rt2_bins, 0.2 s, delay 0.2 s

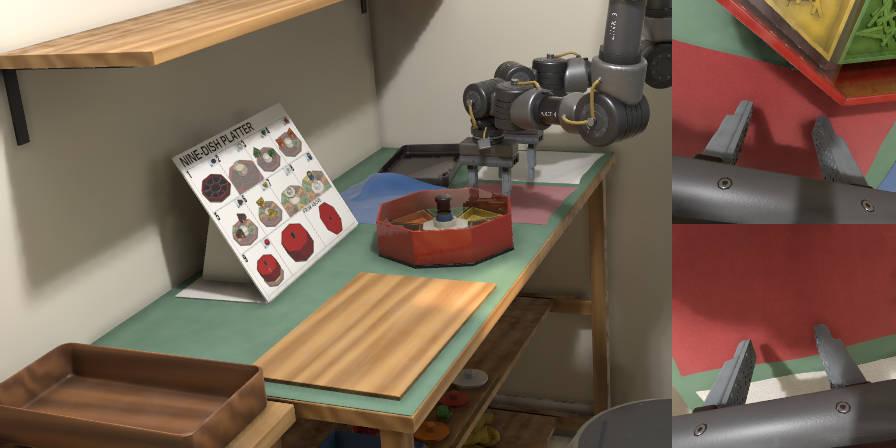R 362 -126 38, 3 1 -100, 99 -12 2, 55. L 383 51 39, 3 -2 -100, 99 -12 3, 56. Base. Camera -71 2077 695, 35 -88 -31, -94 -33 -10

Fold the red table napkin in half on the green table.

0 128 128 125 128 128 128 128 128 127 125 129 129 128 125 128 128 128
